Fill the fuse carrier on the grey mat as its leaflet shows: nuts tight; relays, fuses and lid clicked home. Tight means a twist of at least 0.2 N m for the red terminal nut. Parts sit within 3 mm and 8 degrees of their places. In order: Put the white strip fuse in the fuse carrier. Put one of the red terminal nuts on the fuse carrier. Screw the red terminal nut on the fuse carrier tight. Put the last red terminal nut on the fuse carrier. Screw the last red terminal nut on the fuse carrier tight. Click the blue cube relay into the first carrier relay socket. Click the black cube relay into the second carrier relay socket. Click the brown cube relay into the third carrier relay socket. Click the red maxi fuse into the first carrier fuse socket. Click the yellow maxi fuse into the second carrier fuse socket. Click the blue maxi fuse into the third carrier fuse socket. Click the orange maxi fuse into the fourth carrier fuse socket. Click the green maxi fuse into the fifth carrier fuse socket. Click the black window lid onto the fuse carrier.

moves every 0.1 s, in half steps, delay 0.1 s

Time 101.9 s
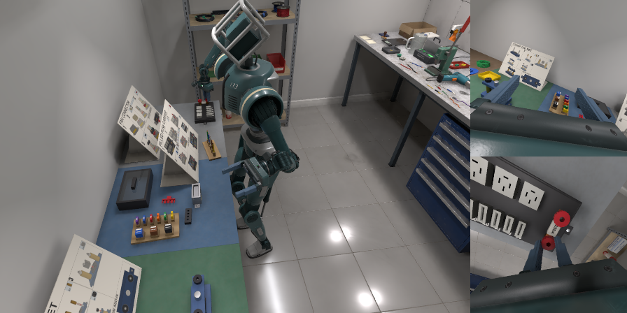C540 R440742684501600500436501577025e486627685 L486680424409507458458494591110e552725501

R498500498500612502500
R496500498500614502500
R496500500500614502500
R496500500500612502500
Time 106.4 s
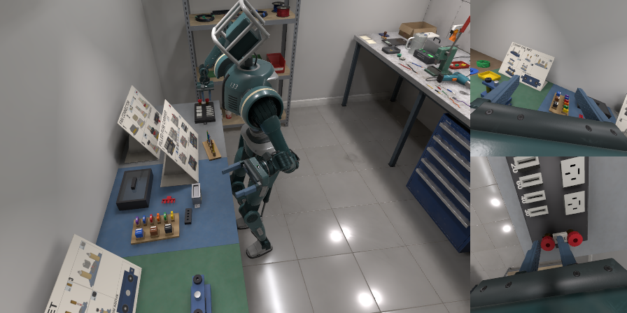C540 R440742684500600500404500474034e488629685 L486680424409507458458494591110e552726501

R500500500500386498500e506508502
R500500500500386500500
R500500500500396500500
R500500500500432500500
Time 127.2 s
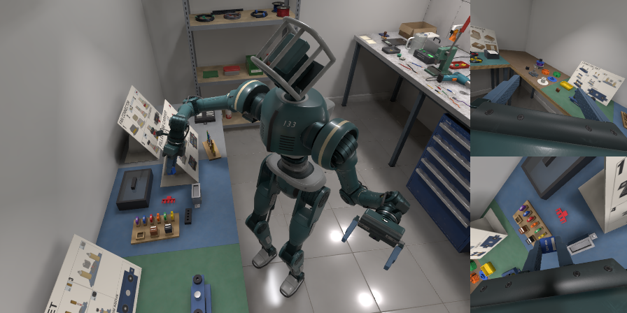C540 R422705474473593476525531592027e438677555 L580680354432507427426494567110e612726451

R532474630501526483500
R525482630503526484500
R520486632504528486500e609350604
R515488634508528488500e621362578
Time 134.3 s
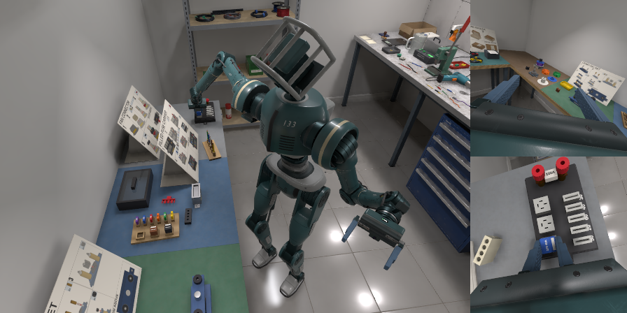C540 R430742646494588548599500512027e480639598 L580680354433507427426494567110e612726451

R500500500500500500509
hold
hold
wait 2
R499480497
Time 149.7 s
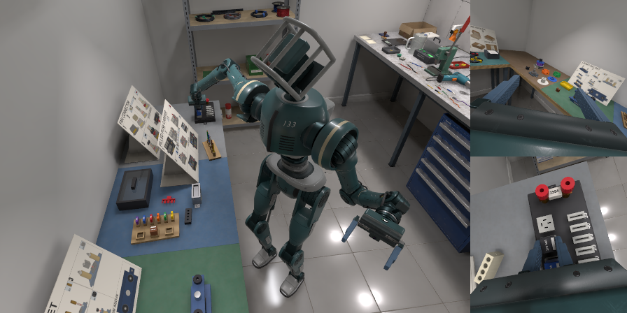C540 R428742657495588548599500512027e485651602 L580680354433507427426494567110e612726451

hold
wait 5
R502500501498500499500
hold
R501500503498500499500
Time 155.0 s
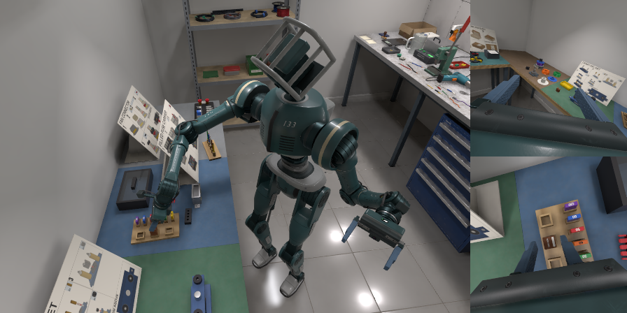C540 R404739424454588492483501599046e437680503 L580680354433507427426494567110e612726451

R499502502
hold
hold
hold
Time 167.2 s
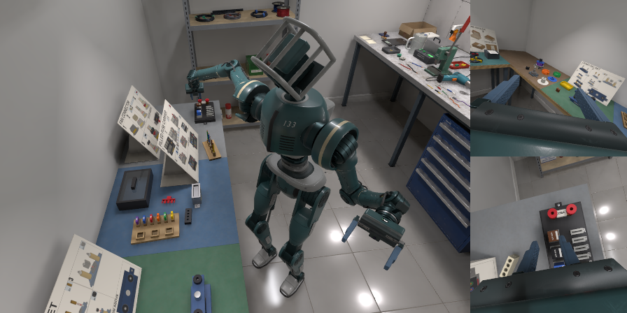C540 R424723662493590543599501515045e491652603 L580680354433507426426494567110e612726451

R465410408485492504500
R463416402485490504500
R462420398485488504500
R462426393483488503500e497486497
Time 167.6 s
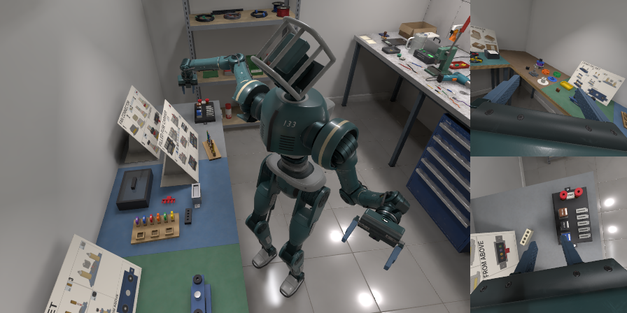C540 R417704643488593534598505521046e495644603 L580680354433507426426494567110e612726451

R462432389483486503500e488494497
R463438383483484503500e486496496
R464442381485482504500e480496495
R465450377487480505500e474500495
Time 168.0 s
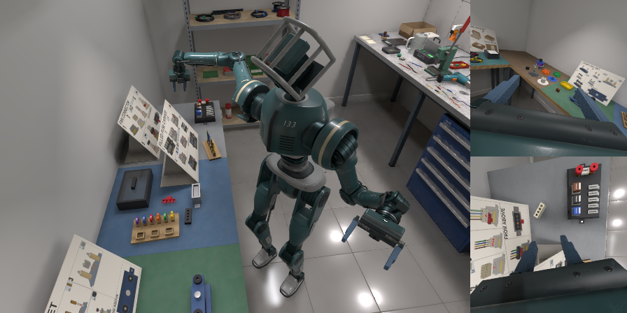C540 R409689620482596522595511530046e494642603 L580680354433507427426494567110e612726451

R466456375486480507500e472502494
R467462373488478508500e464508493
R468466372489476506500
R468472370490476509500
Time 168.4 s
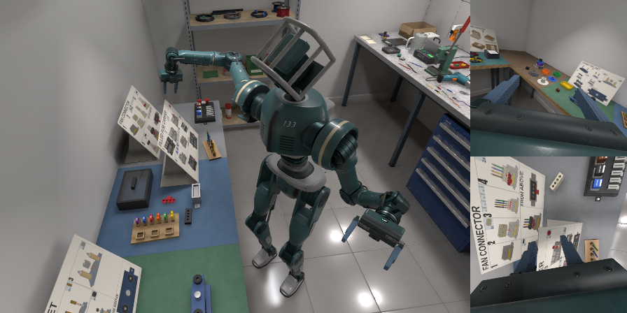C540 R402679593475596510589518542046e487642601 L580680354433507427426494567110e612726451

R471478369490476509500
R472484367491474509500
R475488366493472510500e442524478
R475492366493472510500
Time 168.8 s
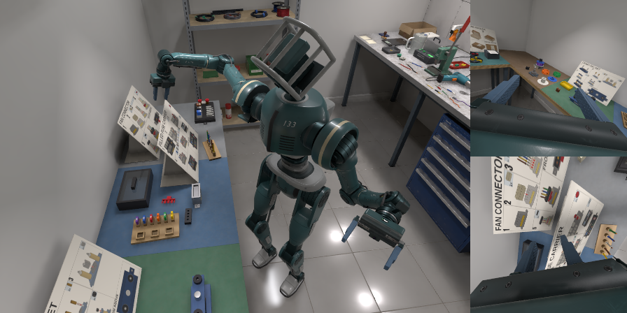C540 R395674566469595499579526556046e477644598 L580680354433507427426494567110e612726451

R475494366495472511500
R477502365497472512500
R482508365498472514500
R484514368501472513500
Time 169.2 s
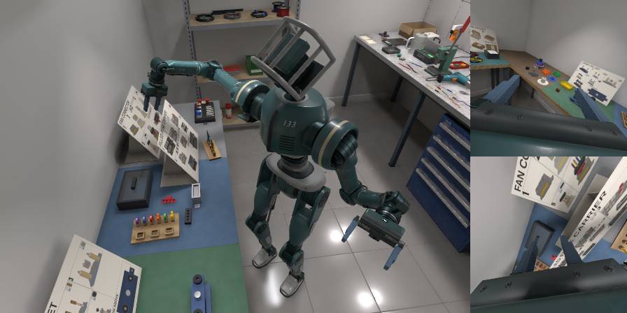C540 R390673537463592488563534570046e463649591 L580680354433507427426494567110e612726451

R486520369501472513500
R488530370503472512500
R494538372508472512500
R498546377510472511500
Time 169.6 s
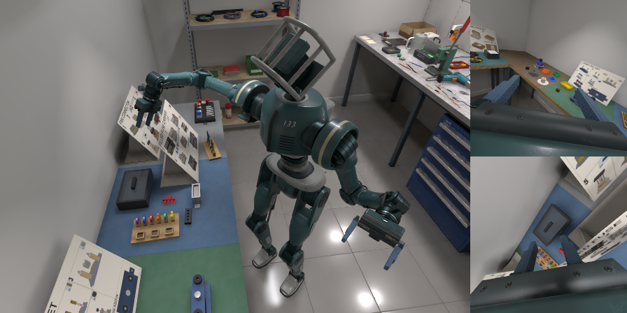C540 R387677509458589481544538581046e449655579 L580680354433507427426494567110e612726451

R503554381513472510500
R505564386516474509500
R510572390517474510500
R515580397518474508500e471532417
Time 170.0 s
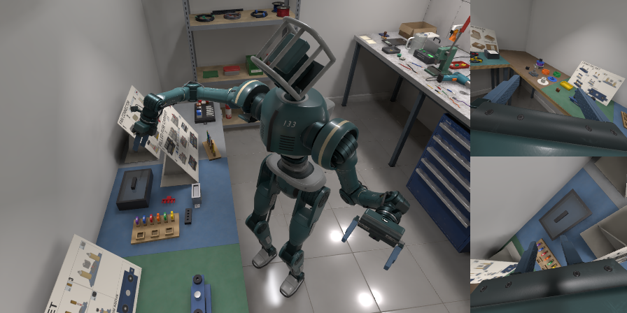C540 R387689484455587481524533591046e437663561 L580680354433507427426494567110e612726451

R517584403519474506500
R519588408520476505500
R520594410520476505500
R521598413520476505500
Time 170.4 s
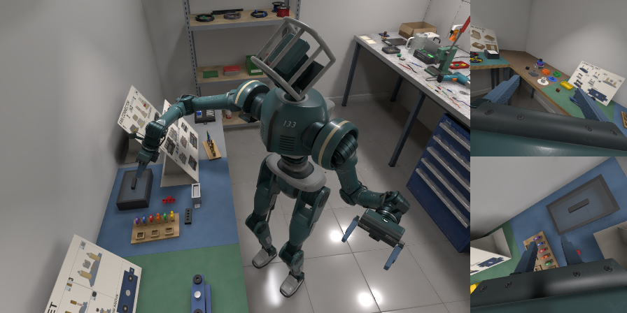C540 R391706463454588485505520598046e432671543 L580680354433507427426494567110e612726451

R519598419520478505500
R517596429516480503500
R515592443513484501500
R507574464508490501500
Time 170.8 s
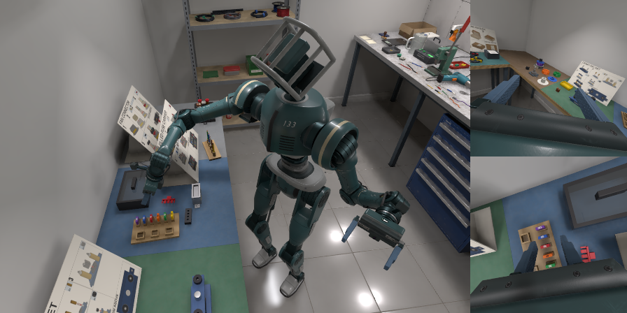C540 R395727446454588490488505599046e433679525 L580680354433507427426494567110e612726451

R504554482504494500500
R501528494
R501510498500500500500
R500500500
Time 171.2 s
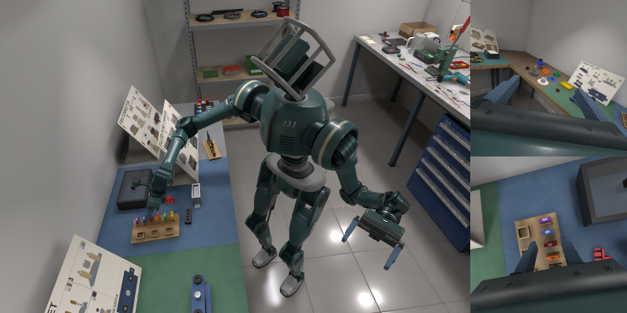C540 R396739440455589491483501599046e435683518 L580680354433507427426494567110e612726451

hold
R500502500
R500518500
R502536501
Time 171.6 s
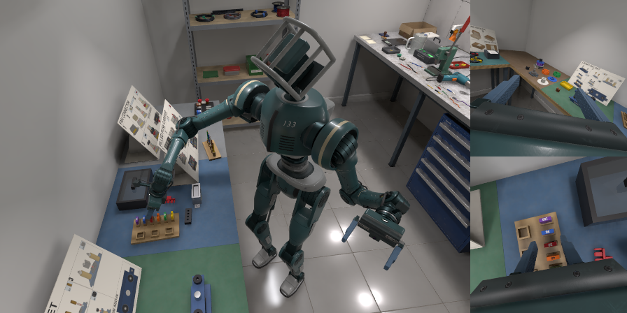C540 R396740440455589491483501599046e435684518 L580680354433507427426494567110e612726451

R503544499501502498500
R503540499
R503526499
hold
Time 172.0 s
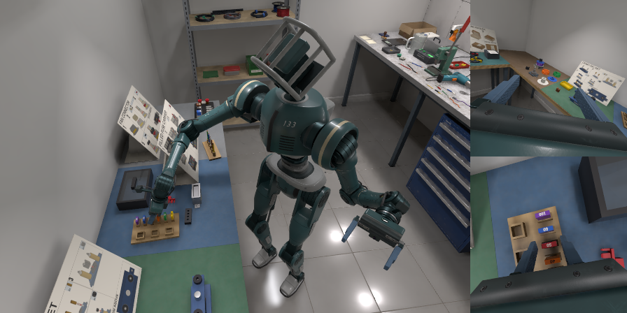C540 R397748440455589492484501599046e437687517 L580680354433507427426494567110e612726451

hold
R500498500500500500474
hold
hold
hold
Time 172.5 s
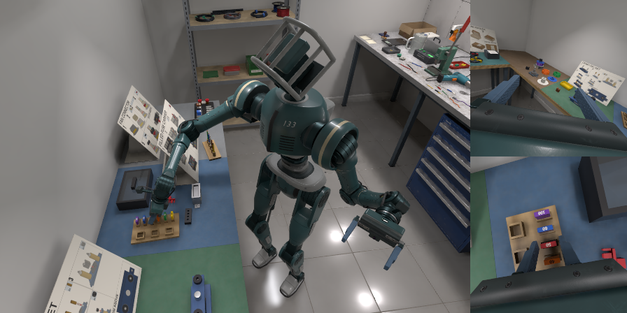C540 R397749440455589492484501599036e437687517 L580680354433507427426494567110e612726451

hold
hold
R500500500500500500491
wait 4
R500478500
R503454503
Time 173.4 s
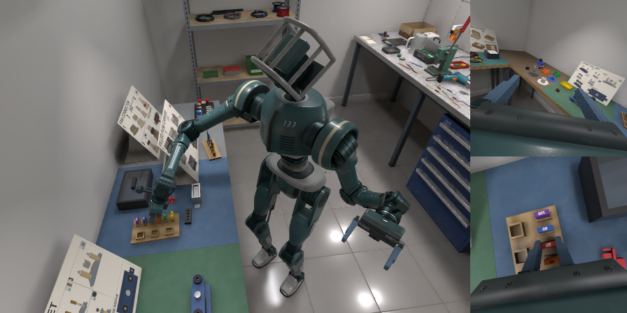C540 R397748440455589492484501599028e437687517 L580680354433507427426494567110e612726451

R509426515499504497500
R517412530496508494500e481462538
R527400552493512490500
R539400570490516487500
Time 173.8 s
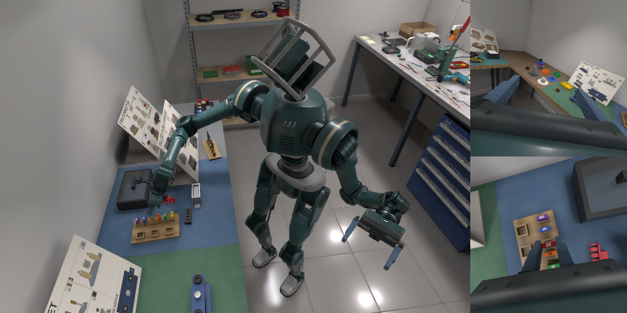C540 R399735443456590492487502599028e434682522 L580680354433507427426494567110e612726451

R548404583489520484500
R551410591488522484500
R553418598488524482500
R552426604491526481500
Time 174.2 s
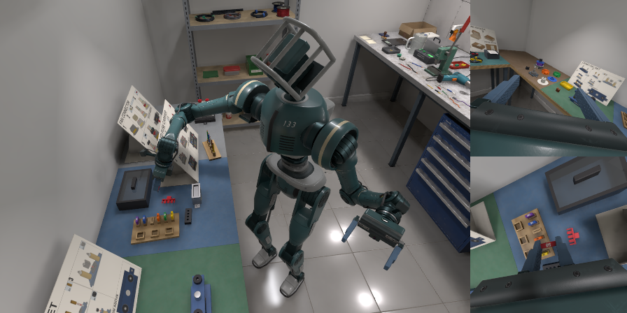C540 R408714459464593490500511599028e432674539 L580680354433507427426494567110e612726451

R550436610493528482500
R544444616494530484500
R536454626496530485500
R531464632498532486500
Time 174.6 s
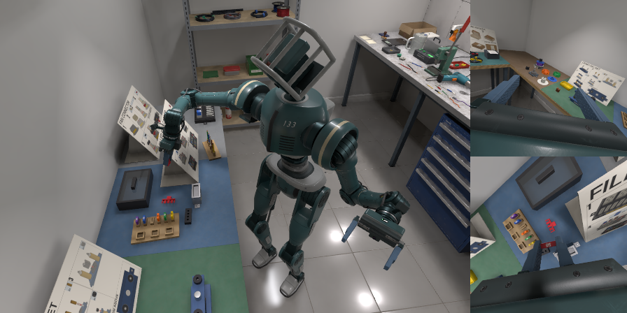C540 R418700482473596490521516596028e437666560 L580680354433507427426494567110e612726451

R525476636499532488500
R519486638502532490500
R514494640504532491500e612428596
R510500640505532494500
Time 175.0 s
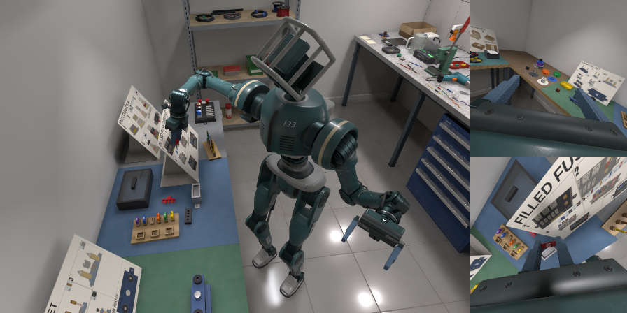C540 R423695510479598494544515589028e455652585 L580680354433507427426494567110e612726451

R504506638506532496500
R503512640507532499500
R501516641507532499500
R501518641509532500500e593472522
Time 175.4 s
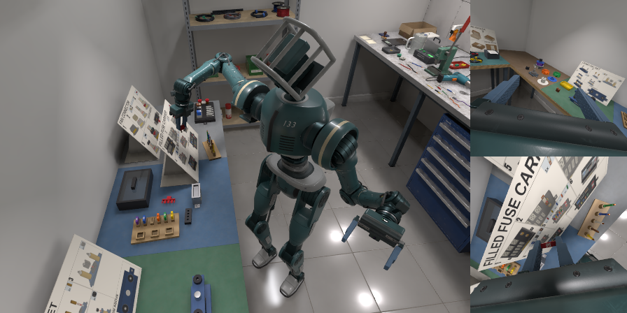C540 R425696539482598503564510577028e480639598 L580680354433507427426494567110e612726451

R503520640511532500500e581482514
R506520639510530502500
R510520638510530502500
R515522638511530500500
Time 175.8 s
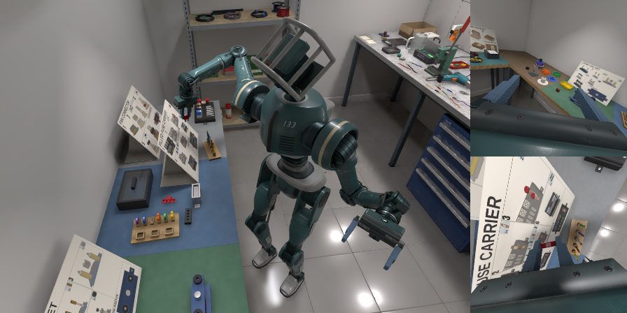C540 R426700569483598513579506560028e498634601 L580680354433507427426494567110e612726450

R520524636513528501500e546494501
R525524636513528501500e539498500
R530526634513528501500e535500500
R534528634514526502500e529502500
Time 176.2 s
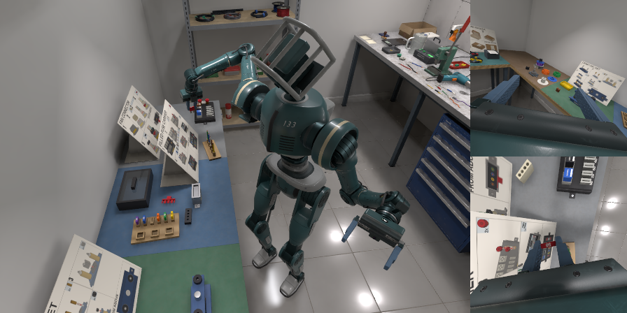C540 R430705598486596523590503543028e508632602 L580680354433507427426494567110e612726451

R539532629514524502500e524504500
R542538626514524502500e517510501
R543550620514522502500e509518504
R541566610514520502500e499528508 L500500500
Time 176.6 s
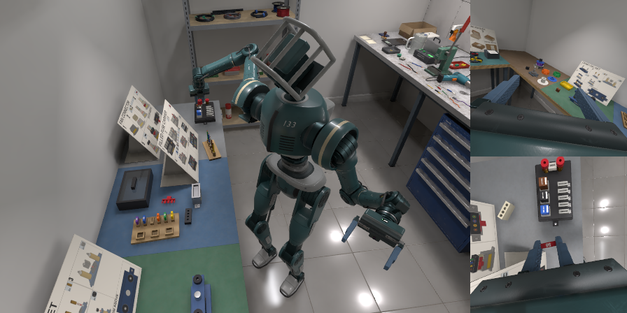C540 R438712625490593535597500525028e513634602 L580680354433507427426494567110e612726451

R530582586513516501500e484538511
R519590561508512501500e475544511
R509578533506506501500e479540508
R504558515
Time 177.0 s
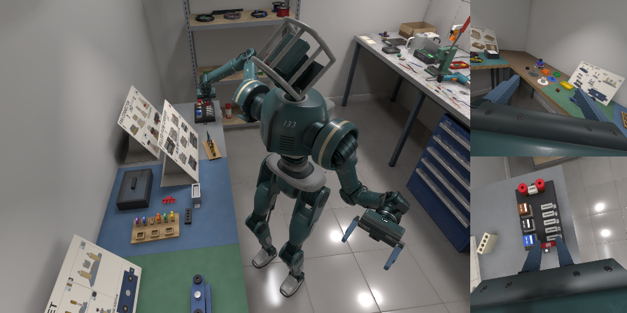C540 R445728645494590543599500513028e511641604 L580680354433507427426494567110e612726451

R501532503
hold
hold
hold
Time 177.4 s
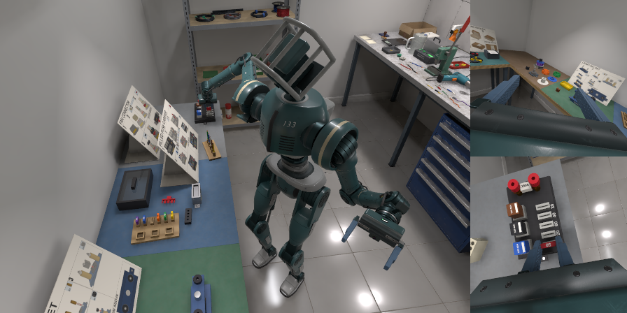C540 R446736647494589545599500513028e509645604 L580680354433507427426494567110e612726451

R498502499
R498506499498502499500
R499510497
R499512497
R498512499497500501500
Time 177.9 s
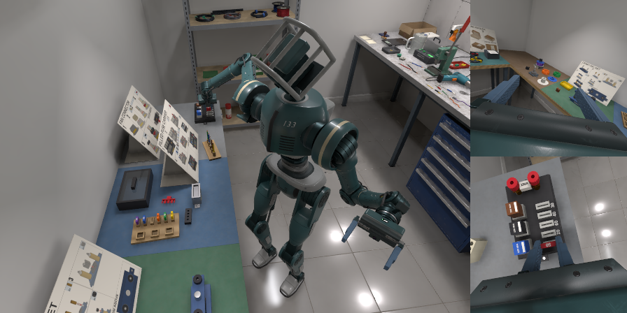C540 R446737646495590544599499512028e508646604 L580680354433507427426494567110e612726451

R498512499
R500512500
R500512500
R500512500
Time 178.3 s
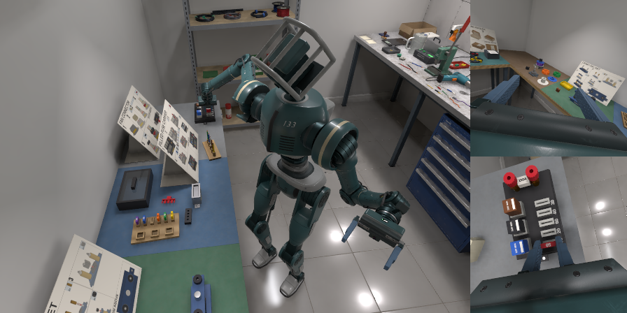C540 R445739646495590543599500512028e507647604 L580680354433507427426494567110e612726451

R499512497
R499514497
R499518497
R498520499498500499500
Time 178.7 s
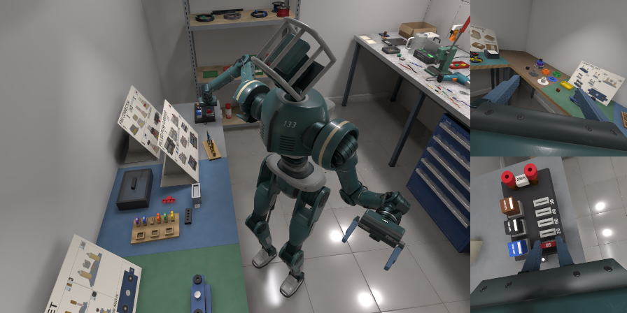C540 R446741646495590544599500512028e507648605 L580680354433507427426494567110e612726451

R498520499
R498524499
R498528499
R498532499
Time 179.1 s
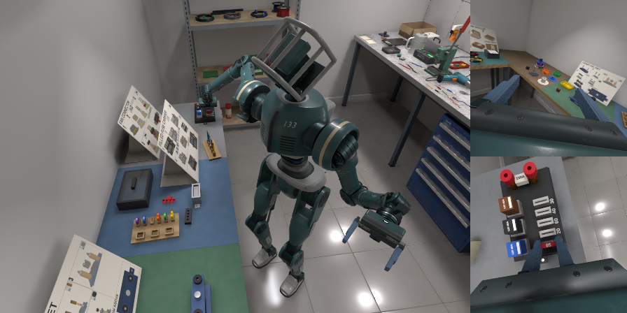C540 R446742646495589545599500512028e506649605 L581681354433507427426494567110e612726451

R498530499
R499534497
R498538499
R497506503498500499500
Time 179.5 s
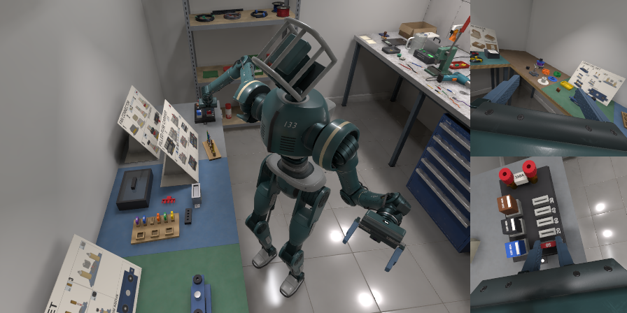C540 R446743646495589545599500512028e505649605 L581681354433507427426494567110e612726451

R497508501496500498500
hold
hold
hold
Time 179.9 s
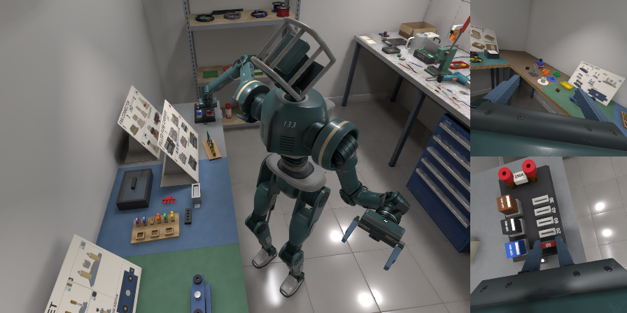C540 R446743646495590544599500511028e505649605 L580681354433507427426494567110e612726451

hold
R499502502500500500500
hold
hold
hold
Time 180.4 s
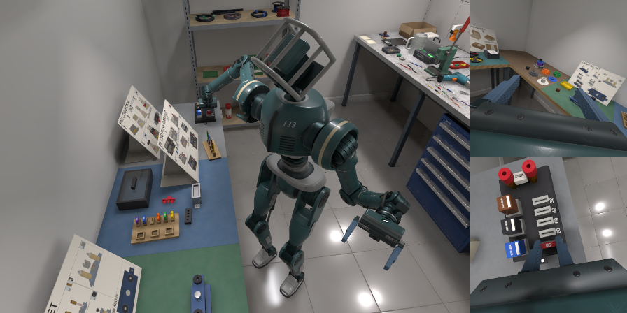C540 R446743646495590544599500512028e505648605 L580680354433507427426494567110e612726451

R500500500
hold
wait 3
R500500500500500500510
hold
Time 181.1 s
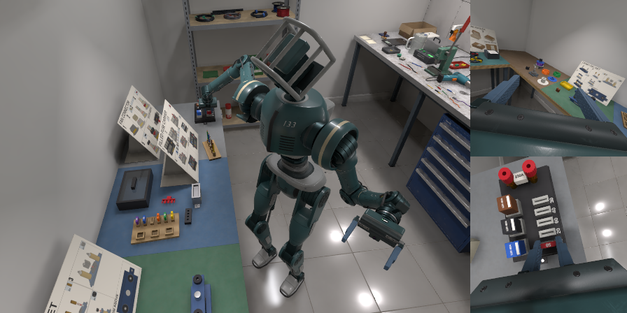C540 R446743646495590544599500512028e506648605 L580680354433507427426494567110e612726451

hold
hold
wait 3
R499482497498500499500
R496458494498498499500
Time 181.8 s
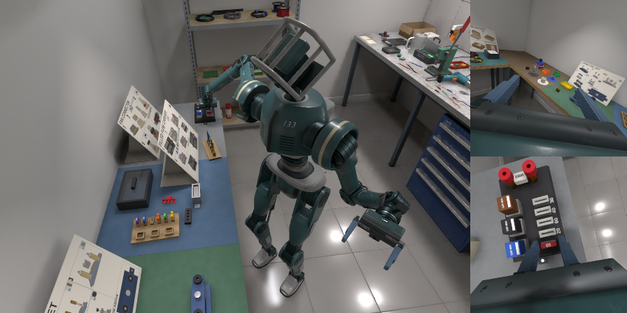C540 R446743646495590544599500512038e506648605 L580680354433507427426494567110e612726451

R487432479498494499500
R479420458496486498508
R465426427497476497500e514464493
R452442402497470497500
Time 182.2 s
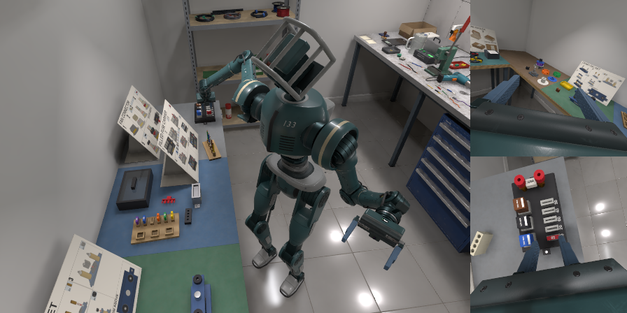C540 R443730642494590542599499516043e509641604 L580680354433507426426494567110e612726451

R446460386497464497500
R449472379496462494500
R457478376494464493500e475490498
R468480372494466493500e472498499
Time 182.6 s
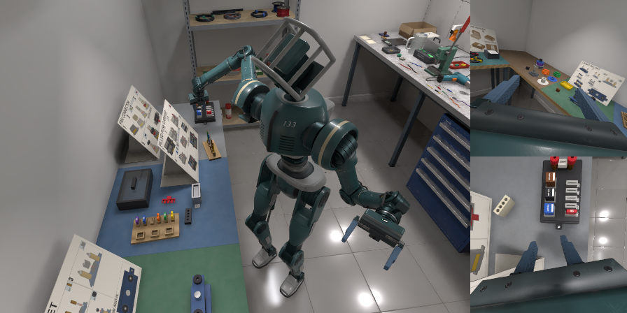C540 R433720619487592538591496540046e507635602 L580680354433507426426494567110e612726451

R477480369494466493500e470500498
R483478367493468492500e466502498
R490478366491470491500e461506498
R494478366491470491500e457510498
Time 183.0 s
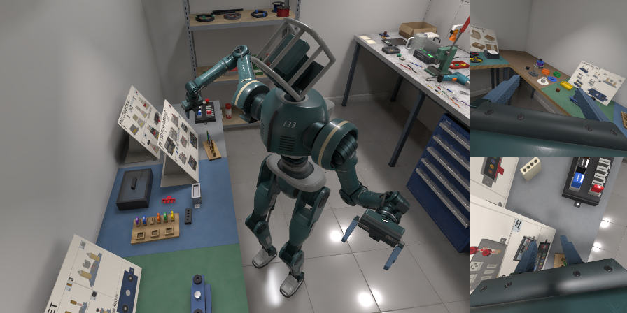C540 R427716592483594530579494561046e500635602 L580680354433507427426494567110e612726451

R500478367489470491500e451514496
R502478367489470491500e443520494
R505478366488470492500e433524488
R506478365489472495500e426530484
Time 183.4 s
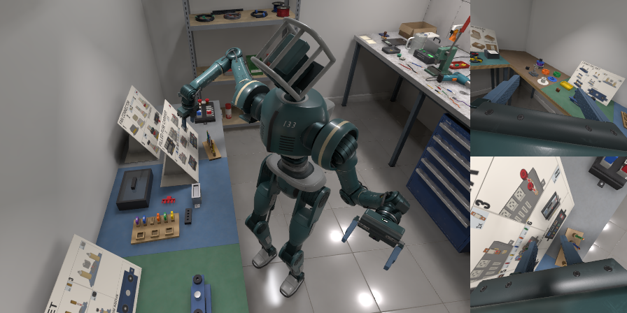C540 R427711563484597520563494578046e490638601 L580680354433507427426494567110e612726451

R508480365489472495500
R508482365489470495500
R506486365488470497500
R504490364490472498500
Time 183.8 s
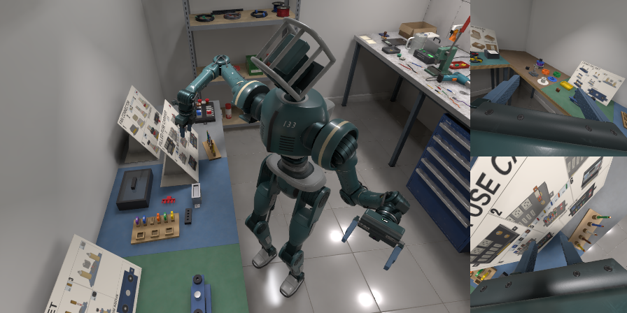C540 R428706535484598509545499589046e472645596 L580680354433507427426494567110e612726450

R501496365491472500500
R499502366491472505500
R497508365492474507500
R492516367496474509500e420552390
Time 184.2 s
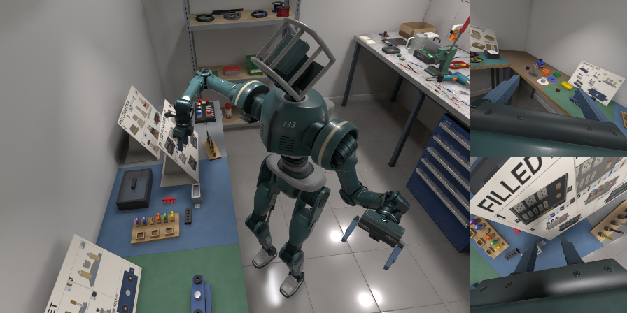C540 R429705506483599499525505597046e450656581 L580680354433507427426494567110e612726450

R486526369499474513500e433548385
R483536372499474517500e448544385
R480548377500476520500e463544387
R476556382502478521500e474540392
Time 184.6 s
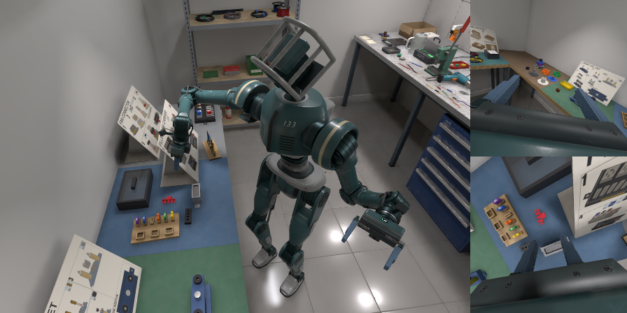C540 R426711479475597494506508600046e436667557 L580680354433507427426494567110e612726451

R474564387504480521500 L500500500
R473572394505480522500
R476580411504484520500
R481582430503488517500
